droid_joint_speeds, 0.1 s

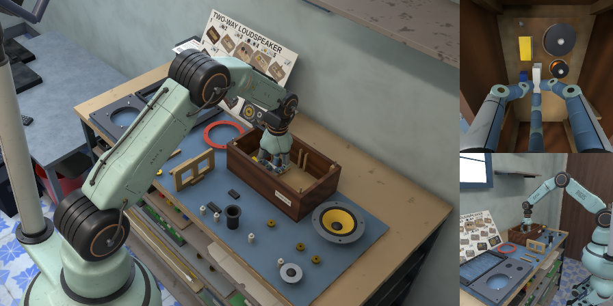R joints -1 42 84 0 47 32, 566 10 68, 0 0 -100, 86 -51 0, 10, tips 0 -12 146, 12 7 146, -12 7 145. Torso joints 288. Base. Camera -233 -644 1115, 49 52 -70, 73 -68 0

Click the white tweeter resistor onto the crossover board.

[0.00, 0.03, -0.03, 0.00, 0.00, 0.00, 1.00, 0.000, 0.000, 0.000, 0.000, 0.000, 0.000, 0.000, 0.000, 0.000, 0.000, 0.000, 0.000, 0.00]
